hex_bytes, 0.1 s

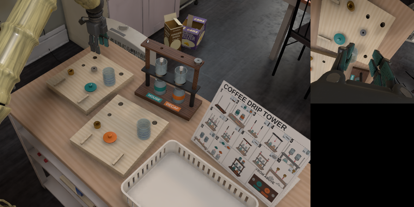R -248 1017 1275, 1 100 0, 53 0 85, 53. Base. Camera 2089, 1 75 67, 100 -2 0

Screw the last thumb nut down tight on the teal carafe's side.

8A97F292B7FC7FF797879800800800
